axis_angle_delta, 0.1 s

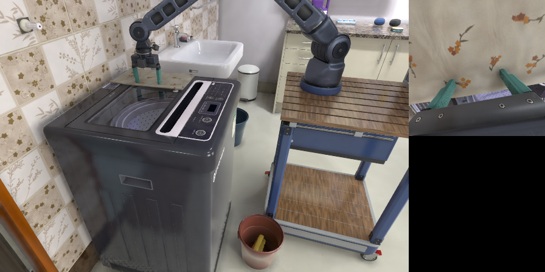R 920 292 934, 0 0 -100, -100 -6 0, 100. Camera 322 1285 1391, 26 -78 -56, -95 -31 -1

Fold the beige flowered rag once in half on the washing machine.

position: -0.4 5.7 -0.5; rotation: 0.87 0.08 0.49 0.1
